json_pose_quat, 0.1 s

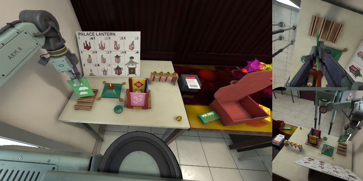R 555 319 193, -4 -2 -100, 96 29 -5, 3. Base. Camera 232 5 546, 63 4 -78, 7 -100 0
{"arm": {"position": [0.555, 0.319, 0.193], "rotation": [0.011, -0.596, -0.802, 0.022], "gripper": 0.003}, "base": [0.000, 0.000, 0.000]}

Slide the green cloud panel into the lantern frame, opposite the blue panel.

{"arm": {"position": [0.558, 0.290, 0.213], "rotation": [0.003, -0.528, -0.849, 0.023], "gripper": 0.000}}
